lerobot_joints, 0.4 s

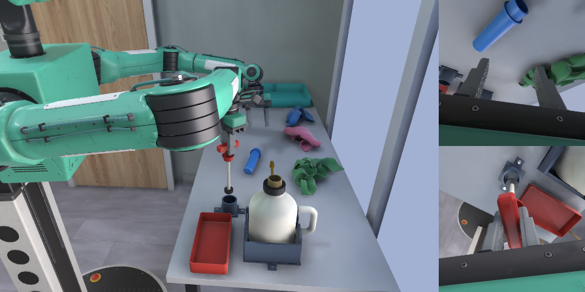R joints 101 16 -101 98 -81 81 47, 540 21 241, 0 0 -100, 55 -84 0, 19. L joints 79 55 -85 77 106 -72 -59, 682 359 160, 7 -41 -91, 97 22 -2, 60. Torso joints 678. Base. Camera 506 -775 685, 1 88 -48, 100 -3 -3
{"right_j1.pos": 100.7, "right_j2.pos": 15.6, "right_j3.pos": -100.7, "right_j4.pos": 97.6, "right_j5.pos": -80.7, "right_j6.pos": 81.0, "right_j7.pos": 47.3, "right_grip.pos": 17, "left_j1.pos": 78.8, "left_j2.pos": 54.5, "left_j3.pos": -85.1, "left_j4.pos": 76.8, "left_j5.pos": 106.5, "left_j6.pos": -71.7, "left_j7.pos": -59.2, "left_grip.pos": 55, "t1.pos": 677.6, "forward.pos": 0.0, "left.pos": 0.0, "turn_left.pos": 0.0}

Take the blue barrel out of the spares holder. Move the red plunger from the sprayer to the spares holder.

{"right_j1.pos": 100.0, "right_j2.pos": 15.6, "right_j3.pos": -101.3, "right_j4.pos": 98.0, "right_j5.pos": -81.6, "right_j6.pos": 80.3, "right_j7.pos": 48.1, "right_grip.pos": 8, "left_j1.pos": 71.7, "left_j2.pos": 43.8, "left_j3.pos": -82.6, "left_j4.pos": 50.6, "left_j5.pos": 118.0, "left_j6.pos": -87.1, "left_j7.pos": -107.0, "left_grip.pos": 55, "t1.pos": 677.2, "forward.pos": 0.0, "left.pos": 0.0, "turn_left.pos": 0.0}
